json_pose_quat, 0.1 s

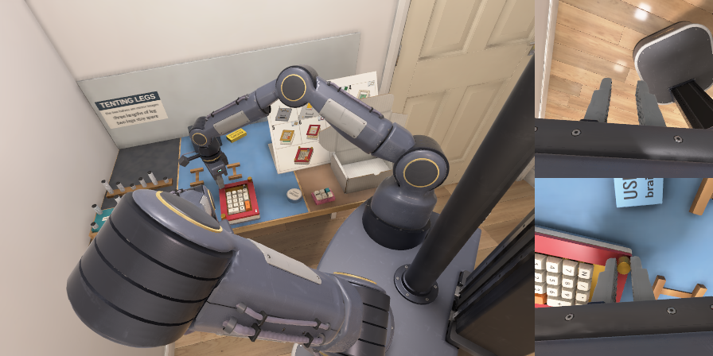R 618 -46 908, 0 0 -100, 90 -44 0, 15. L 383 201 974, 0 0 -100, -50 -87 0, 27. Base. Camera 49 366 1590, 45 -54 -71, -82 -56 -10
{"right": {"position": [0.618, -0.046, 0.908], "rotation": [0.002, -0.849, -0.529, -0.002], "gripper": 0.015}, "left": {"position": [0.383, 0.201, 0.974], "rotation": [0.001, 0.966, -0.258, -0.001], "gripper": 0.027}, "base": [0.000, 0.000, 0.000]}

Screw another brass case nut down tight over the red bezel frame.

{"right": {"rotation": [-0.001, -0.962, -0.273, 0.000], "gripper": 0.008}}
